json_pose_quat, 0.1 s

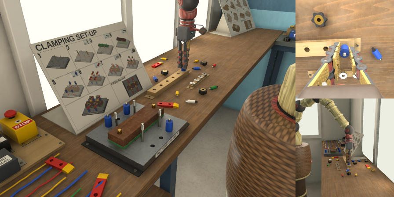R 591 -279 58, 1 0 -100, 11 -99 0, 20. Base. Camera 7 630 460, 59 -65 -49, -75 -67 -1
{"arm": {"position": [0.591, -0.279, 0.058], "rotation": [0.001, 0.999, 0.053, 0.003], "gripper": 0.020}, "base": [0.000, 0.000, 0.000]}

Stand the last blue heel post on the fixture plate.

{"arm": {"position": [0.591, -0.278, 0.071], "rotation": [0.002, 0.999, 0.053, 0.003], "gripper": 0.010}}
